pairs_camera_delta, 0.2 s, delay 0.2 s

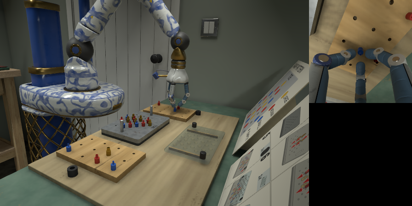R 90 0 851, -4 96 28, 49 -23 84, 20, tips 0 -18 146, 16 9 146, -16 9 147. Base. Camera 301, 3 -96 -28

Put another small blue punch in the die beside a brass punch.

position x=-1 y=+18 z=+6 grip=-11 thumb thumb_x=+0 thumb_y=+6 thumb_z=+0 index index_x=-4 index_y=-3 index_z=+0 middle middle_x=+6 middle_y=-4 middle_z=+0 | base forward=+0 left=+0 turn_left=+0.0
